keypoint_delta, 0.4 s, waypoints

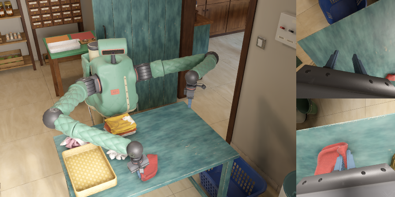R -50 1255 1169, 13 99 7, -86 15 -49, 9. L 277 1121 1689, 0 100 0, -20 0 -98, 44. Base. Camera 1282, 0 54 84, 100 1 0

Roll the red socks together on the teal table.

R535489520441508466449493470 L500500500 B500500500
